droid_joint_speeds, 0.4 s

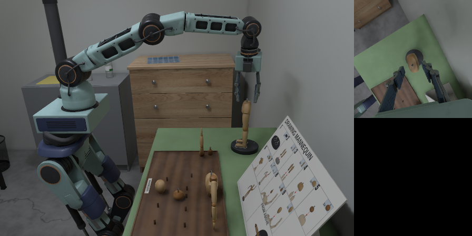R joints 5 60 17 38 -6 81 -71, 718 52 245, 3 16 -99, 97 -24 -1, 56. Torso joints 385. Base. Camera 531 -1087 630, -8 92 -38, 100 7 -4

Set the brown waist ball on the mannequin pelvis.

[0.34, -0.50, -0.03, 1.01, 0.09, -0.52, 0.11, 0.59, 0.000, 0.000, 0.000, 0.000]
